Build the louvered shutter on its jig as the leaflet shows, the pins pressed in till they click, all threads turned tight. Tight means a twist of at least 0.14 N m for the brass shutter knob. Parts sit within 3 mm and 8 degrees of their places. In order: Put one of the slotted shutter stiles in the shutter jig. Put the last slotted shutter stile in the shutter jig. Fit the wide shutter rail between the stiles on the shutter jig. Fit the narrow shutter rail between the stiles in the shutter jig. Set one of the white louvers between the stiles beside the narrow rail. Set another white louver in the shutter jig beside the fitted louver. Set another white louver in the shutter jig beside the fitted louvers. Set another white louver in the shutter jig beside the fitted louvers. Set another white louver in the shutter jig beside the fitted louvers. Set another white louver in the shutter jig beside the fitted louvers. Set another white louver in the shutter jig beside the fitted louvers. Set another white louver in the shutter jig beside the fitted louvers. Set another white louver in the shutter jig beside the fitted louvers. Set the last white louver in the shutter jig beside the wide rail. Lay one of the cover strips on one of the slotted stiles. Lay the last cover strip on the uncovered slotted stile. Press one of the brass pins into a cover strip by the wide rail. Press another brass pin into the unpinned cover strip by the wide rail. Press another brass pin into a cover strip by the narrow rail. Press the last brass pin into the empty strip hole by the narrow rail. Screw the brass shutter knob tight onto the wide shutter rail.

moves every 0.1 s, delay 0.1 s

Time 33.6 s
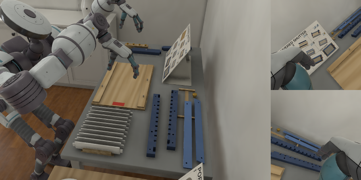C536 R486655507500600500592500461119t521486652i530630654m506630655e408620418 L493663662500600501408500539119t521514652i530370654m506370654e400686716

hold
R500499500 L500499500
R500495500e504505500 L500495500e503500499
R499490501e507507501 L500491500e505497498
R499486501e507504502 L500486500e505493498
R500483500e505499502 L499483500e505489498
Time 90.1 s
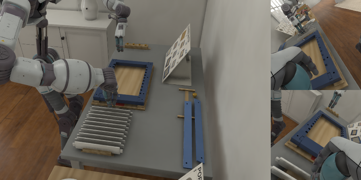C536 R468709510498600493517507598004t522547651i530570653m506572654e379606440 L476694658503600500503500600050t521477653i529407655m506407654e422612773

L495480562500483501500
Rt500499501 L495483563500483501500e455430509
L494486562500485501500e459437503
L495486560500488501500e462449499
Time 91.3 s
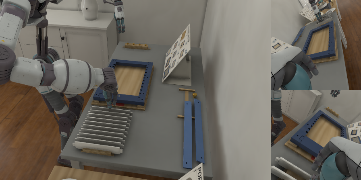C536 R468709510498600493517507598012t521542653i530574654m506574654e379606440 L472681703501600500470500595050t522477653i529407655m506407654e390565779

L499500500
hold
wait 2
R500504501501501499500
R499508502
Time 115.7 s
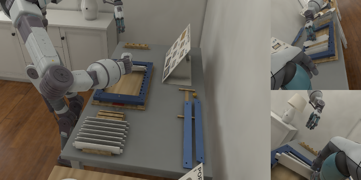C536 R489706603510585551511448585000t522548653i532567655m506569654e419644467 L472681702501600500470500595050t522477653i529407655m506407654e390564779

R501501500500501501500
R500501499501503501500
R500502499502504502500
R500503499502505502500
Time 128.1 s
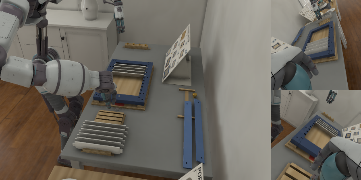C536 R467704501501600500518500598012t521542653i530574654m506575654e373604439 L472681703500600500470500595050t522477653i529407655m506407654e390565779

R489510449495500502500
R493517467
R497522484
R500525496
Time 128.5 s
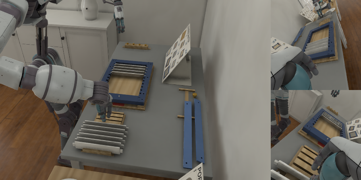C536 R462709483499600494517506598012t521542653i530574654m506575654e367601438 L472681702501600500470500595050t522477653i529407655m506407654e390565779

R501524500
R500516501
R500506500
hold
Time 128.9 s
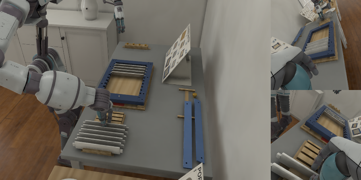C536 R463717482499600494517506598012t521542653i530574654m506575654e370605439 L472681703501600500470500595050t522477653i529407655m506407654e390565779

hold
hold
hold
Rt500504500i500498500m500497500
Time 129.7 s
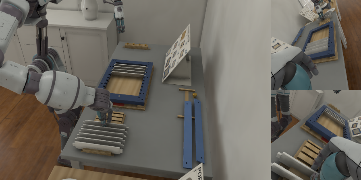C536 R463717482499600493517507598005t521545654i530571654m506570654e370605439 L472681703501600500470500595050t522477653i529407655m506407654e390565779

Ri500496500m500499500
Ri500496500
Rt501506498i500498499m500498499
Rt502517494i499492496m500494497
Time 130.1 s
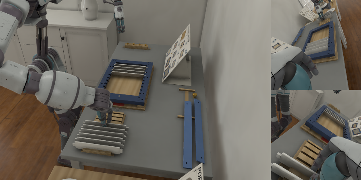C536 R463717482499600493517507598004t521543654i530567655m506568655e370605439 L472681703501600500470500595050t522477653i529407655m506407654e390565779

Rt503527490i499486493m500490496
R500492500t503528488i499483492m501490495
R500479500t503527489
R502469508m501490495
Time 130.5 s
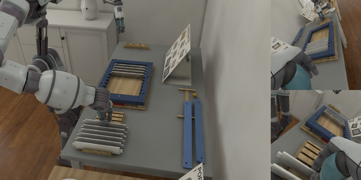C536 R463716482499600494517507598000t521546653i530567654m506567654e369605439 L472681703501600500470500595050t522477653i529407655m506407654e390565779

R505467523501500500500
R509472540504500499500e506496500
R512480553507500499500e514501501
R514487560511500498500
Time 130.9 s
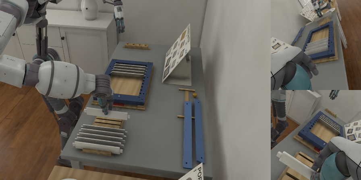C536 R464704491500600495517504598000t521547652i530567654m506567654e368601439 L472681703501600500470500595050t522477653i529407655m506407654e390565779

R513494563513499498500
R513497563515499497500
R514499563516500497500e525519506
R513500564516500497500e526521507
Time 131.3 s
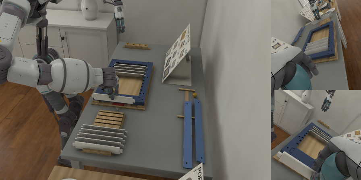C536 R471700520503599515516485598000t521547652i530567654m506567654e377606440 L472681703500600500470500595050t522477653i529407655m506407654e390565779

R514501564515500497500e527524509
R514501564515500497500e526528512
R515501564516500497500e526531514
R513503564515500497500e527535517
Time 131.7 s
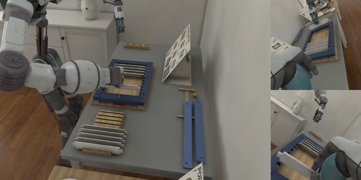C536 R478699547507594535515465592000t521547652i530567654m506567654e388616443 L472681703501600500470500595050t522477653i529407655m506407654e390564779

R513505564514500497500e527538519
R514505562511501497500e528536522
R513508559508501498500e529532523
R510512548
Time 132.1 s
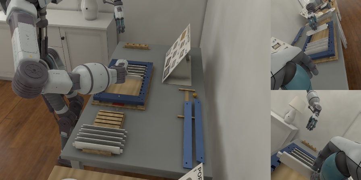C536 R484701574509586550514449585000t521547652i530567654m506567654e400630451 L472681703501600500470500595050t522477653i529407655m506407654e390564779

R507517532502500499500
R504515516
R501509506
hold
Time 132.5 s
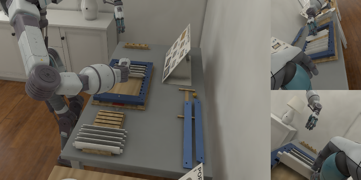C536 R486706585510585552513447584000t521547652i530567654m506567654e408639458 L472681703500600500470500595050t522477653i529407655m506407654e390564779

hold
hold
R500502501499501499500
R499503503498502499500
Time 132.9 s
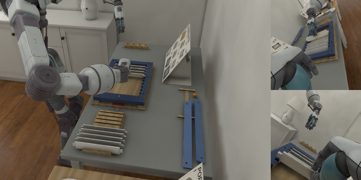C536 R486707586511585552513447583000t521547652i530567654m506567654e408639458 L472681703501600500470500595050t522477653i529407655m506407654e390564779

R500506504
R500507504
R501510505
R502511506
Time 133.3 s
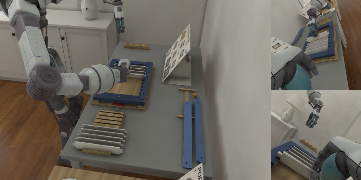C536 R486709587512585551514448584000t521547652i530567654m506567654e409640459 L472681703501600500470500595050t522477653i529407655m506407654e390564779

R501512508e505507507
R501513508e505506507
R501512506e504506506
R500509505
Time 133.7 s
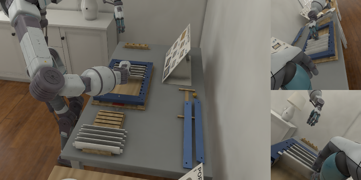C536 R487714590512585551514448584000t521547652i530567654m506567654e411643462 L472681703501600500470500595050t522477653i529407655m506407654e390565779

R500505503
hold
Rt502526490i499484493m501489494
hold
Rt502520493i500488495m500492496
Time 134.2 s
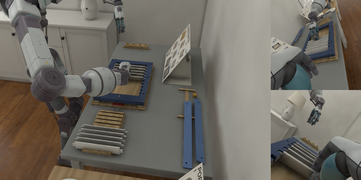C536 R487716591512585551514448584000t521547652i529567654m506567654e411645463 L472681703501600500470500595050t522477653i529407655m506407654e390565779

Rt501507498i501496499m499497499
R500500499t501500500i501500500m499500500
R500499499t500499500i500501500m500501500
hold
R500499499t500500499i500501499m501501499
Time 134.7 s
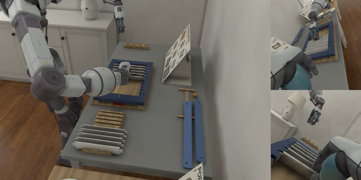C536 R487716591512585551514448584003t521545653i530569654m506569655e411644463 L472681703501600500470500595050t522477653i529407655m506407654e390565779

R500497498t500498499i500503499m500503499
R499489494t500497500i500503500m500504500
R498480488t500497500m500503500
R496476481t500499501i500502501m500503501
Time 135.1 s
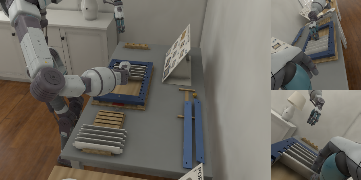C536 R487714590512585551514448584008t521543652i530571653m506571654e410643462 L472681703501600500470500595050t522477653i529407655m506407654e390565779

R494478472499500501500m500502500e486478482
R491482458497500501500i500502500e479472477
R489487444495500501500e472468475
R487492436492500502500i500501500e469466476
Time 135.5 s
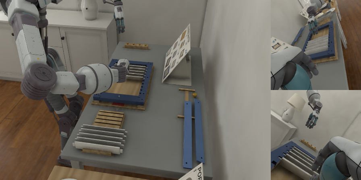C536 R484705578512586549515450585011t521542653i530573654m506574654e404634454 L472681703501600500470500595050t522477653i529407655m506407654e390565779

R487495435489499503500e471465479
R486498435487499503500e473466482
R487499435486500503500e473467484
R487501435486500504500e473471487
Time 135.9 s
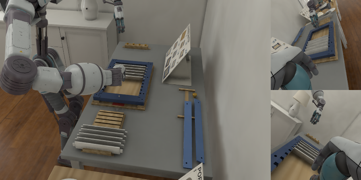C536 R478703551509593537516462591012t521542653i530574654m506574654e391620445 L472681702501600500470500595050t522477653i529407655m506407654e389564779

R487500434486500504500e473473489
R487500434486500503500e475476491
R486501435486500503500e476479493
R487500435486499503500
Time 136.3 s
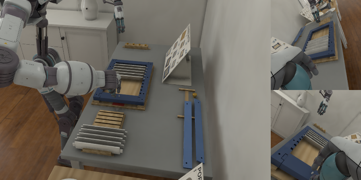C536 R473703527506598521518479596012t521542653i530574654m506574654e379609440 L472681703501600500470500595050t522477653i529407655m506407654e390565779

R488500434486500504500
R487504434488500504500
R487505435490500503500
R488508440493500502500
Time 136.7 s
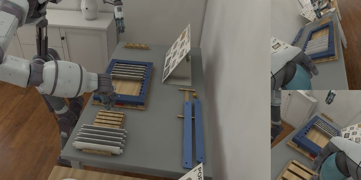C536 R466703497501600501518499598012t521542653i530574654m506574654e370602439 L472681703501600500470500595050t522477653i529407655m506407654e390565779

R490511449495500501500
R494517468
R497523486
R500526497
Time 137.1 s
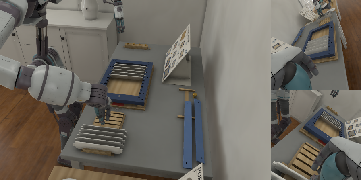C536 R461707476500600494518506598012t521542653i530574654m506574654e365600438 L472681702501600500470500595050t522477653i529407655m506407654e390565779

R501524499e511506501
R500515500
hold
R499501501
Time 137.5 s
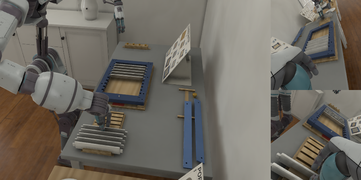C536 R462717475499600494518506598012t521542653i530574654m506574654e368603439 L472681703500600500470500595050t522477653i529407655m506407654e390565779

hold
hold
hold
Rt500504500i500498500m500497500
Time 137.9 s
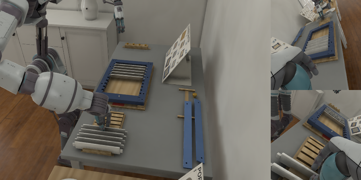C536 R461717475499600494518506598012t521542653i530574654m506574654e368603439 L472681703501600500470500595050t522477653i529407655m506407654e390565779

Rt500505500i500496500m500496500
Rt500505500m500496500
Rt500505500i500496500m500495500
Rt500500499i500496500m500496500
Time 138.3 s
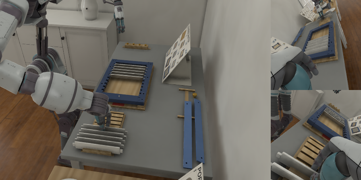C536 R461717475499600494518506598006t521545653i530572654m506571654e368603439 L472681703501600500470500595050t522477653i529407655m506407654e390565779

Ri500496500m499500500
R500500500t501507498i500498499m500499499
Rt502520495i500493497m500496498
Rt503529489i499486493m501492496
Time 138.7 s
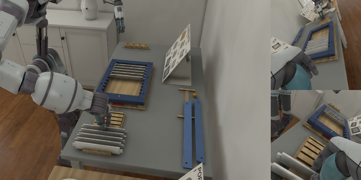C536 R461717475499600494518506598004t521545653i530568655m505569654e368603439 L472681703501600500470500595050t522477653i529407655m506407654e390565779

Rt504530488i499483492m501490495
R500492501i499482492m501489495
R500479501
R502469509
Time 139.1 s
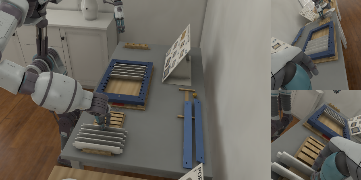C536 R461717475499600494518506598000t521549653i529569654m506569654e368602439 L472681702501600500470500595050t522477653i529407655m506407654e390565779

R505467522501500500500
R508473538504500500500
R511481552507500499500
R514488560511500498500
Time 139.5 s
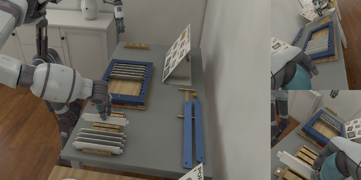C536 R463704483500600496518504598000t521549653i529569654m506569654e366600438 L472681703501600500470500595050t522477653i529407655m506407654e390565779

R514493563513500498500
R513497562515500498500e522513503
R513499562515500497500e523514504
R514500563515500496500e524518506
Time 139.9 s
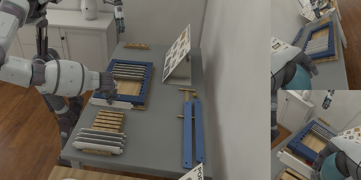C536 R469700509502599512518488598000t521549653i529569654m506569654e373604439 L472681703500600500470500595050t522477653i529407655m506407654e390565779

R514501564515500496500e525522507
R514502563516500497500e526525509
R513503563516500497500
R515501562515501497500
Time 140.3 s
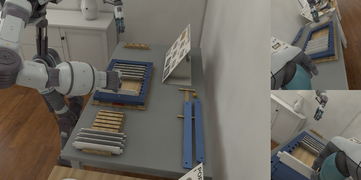C536 R475700536506594532517467593000t521549653i529569654m506569654e384613442 L472681703500600500470500595050t522477653i529407655m506407654e390565779

R513505563513501497500e527534516
R513506562511501497500e529533518
R513508558508500498500e529530519
R511512547
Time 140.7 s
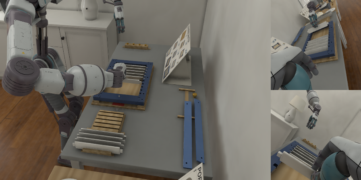C536 R481701563510587549516450585000t521549653i529569654m506569654e396626448 L472681703500600500470500595050t522477653i529407655m506407654e390565779

R507517531502500499500
R503515516501501499500
R501509505
hold
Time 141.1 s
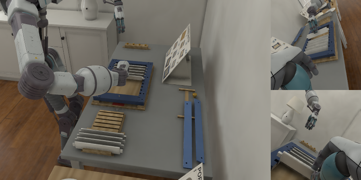C536 R485706577510585552515447583000t521549653i529569654m506569654e404635454 L472681703500600500470500595050t522477653i529407655m506407654e390565779

hold
R500500500
R500501501
R500502501499500499500
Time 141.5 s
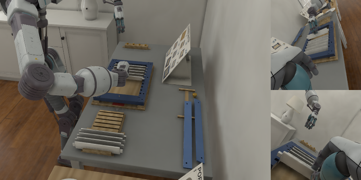C536 R485707577511585552515447583000t521549653i529569654m506569654e404635455 L472681703501600500470500595050t522477653i529407655m506407654e390565779

R500504501498499499500
R501506503
R501509505
R500511506t503527489
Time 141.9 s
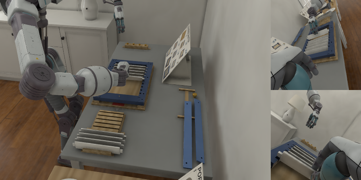C536 R485708578512585551514448584000t521549653i529569654m506569654e405635455 L472681703501600500470500595050t522477653i529407655m506407654e390565779

R501511507
R502512507e506506506
R501512507e506506505
R501510506e504506505
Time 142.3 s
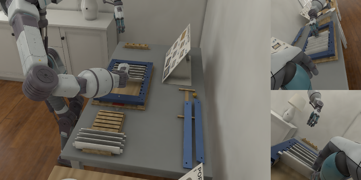C536 R485713581511585551514448584000t521549653i529569654m506569654e406639457 L472681703501600500470500595050t522477653i529407655m506407654e390565779

R500508504e502505503
hold
hold
R500501500
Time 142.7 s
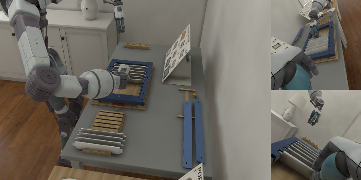C536 R486716582511585551514448584000t521549653i529569654m506569654e408641459 L472681703501600500470500595050t522477653i529407655m506407654e390564779

R500501500
hold
Rt502521492i500487495m500491496
Rt501507498i500495499m500497499
R500500500t500499500i500501500m500501500
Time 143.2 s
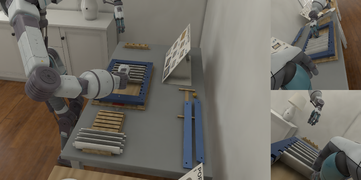C536 R486716582511585551514448584000t521548653i530569654m506569654e408641459 L472681703501600500470500595050t522477653i529407655m506407654e390564779

R500499499
Rm500501500
Rt500500499i500501500
R500497499t500498500i500503500m500503500
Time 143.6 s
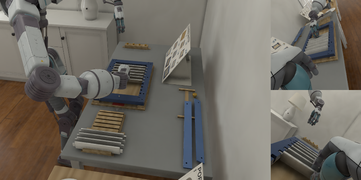C536 R486716582511585551514448584004t521546653i530571654m506571655e407640459 L472681703501600500470500595050t522477653i529407655m506407654e390565779

R499489494t500496499i500504499m500504499
R498480488t500496500
R496476481i500501500
R494478473499500500500i500500501e485478484
